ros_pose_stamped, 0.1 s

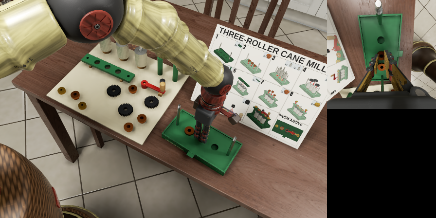R 700 0 63, 0 0 -100, -88 -48 0, 18. Camera 356 -373 898, 26 51 -82, 90 -44 1
pose: {position: {x: 0.7002, y: -0.0003, z: 0.0631}, orientation: {x: 0.861, y: -0.508, z: -0.001, w: 0.001}}
gripper: {position: 0.0178}

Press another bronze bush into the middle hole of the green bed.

pose: {position: {x: 0.6999, y: -0.0003, z: 0.0594}, orientation: {x: 0.861, y: -0.508, z: -0.001, w: 0.000}}
gripper: {position: 0.0152}
